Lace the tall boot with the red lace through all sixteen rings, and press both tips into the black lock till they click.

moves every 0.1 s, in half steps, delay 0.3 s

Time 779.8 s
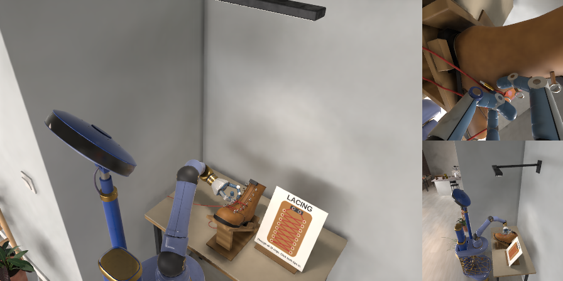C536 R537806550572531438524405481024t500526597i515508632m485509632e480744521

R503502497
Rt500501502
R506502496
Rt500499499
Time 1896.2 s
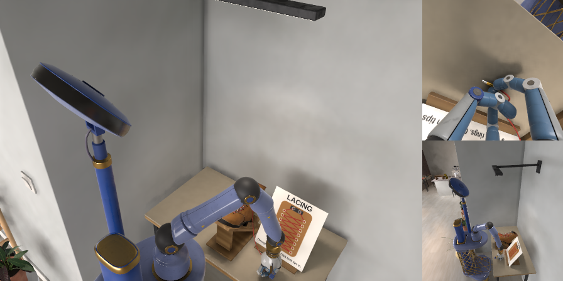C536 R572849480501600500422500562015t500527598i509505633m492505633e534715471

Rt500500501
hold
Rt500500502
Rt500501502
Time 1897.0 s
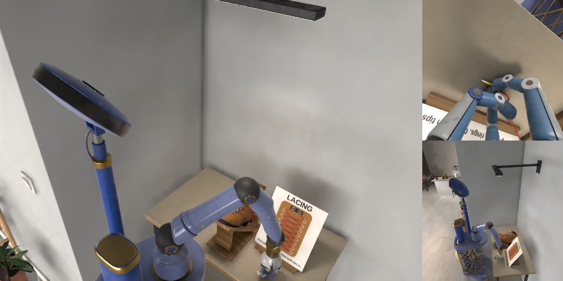C536 R572849480501600500422500562014t500527600i508503633m492503633e534715471

R500490500t500499499
R500488500
R500488500
R500488500
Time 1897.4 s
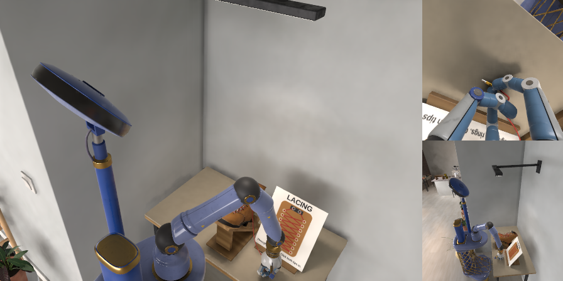C536 R572848480501600500422500562014t500528600i508503633m493503633e534714471

R500492500t500500501
R500496500
hold
hold
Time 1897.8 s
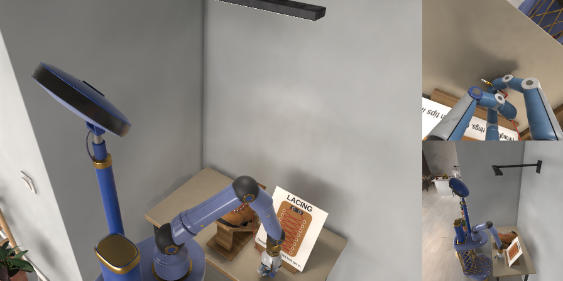C536 R572846480501600500422501562013t500527599i508503633m493503633e532712471

R517484510502500490500
R537468521505500478500
R542458523508500473500
R542456523508498473500
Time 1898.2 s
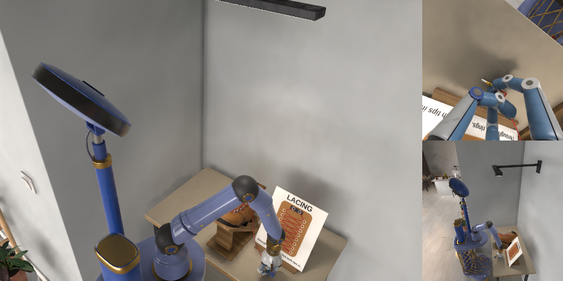C536 R572845480501600500422501562013t500527600i508503633m493503633e532711471

R541452525509498471500
R539450526509500471500
R537448525510500472500
R534446526510498474500
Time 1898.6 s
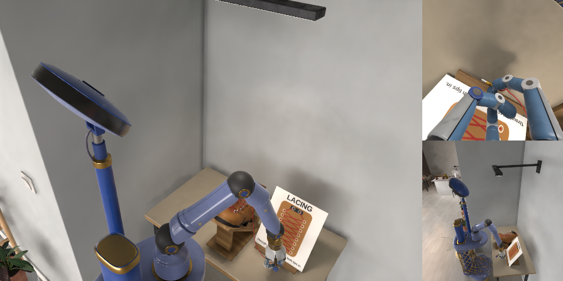C536 R583835486523597506423514562013t500527600i508503633m493503633e526705471

R532444526508498473500
R530440527509498471500
R529438524510498472500
R527438523511498474500
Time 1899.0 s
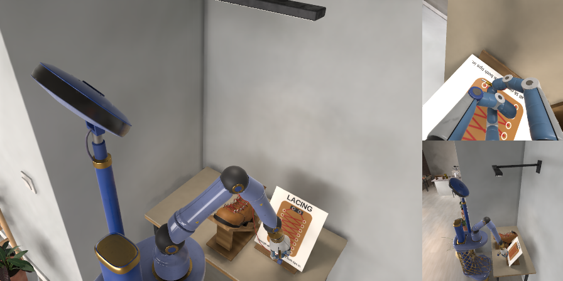C536 R590824491540591512426524563013t500527600i508503633m493503633e520700471

R524436524511500474500
R522434525510500472500
R517432525510498472500
R514434522511498474500e473482488
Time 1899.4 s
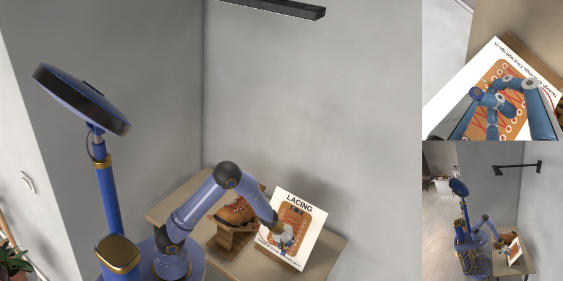C536 R597809497559579520432535565013t500527600i508503633m493503633e514695471

R509458513507498484500e484488486
R505484504
hold
hold
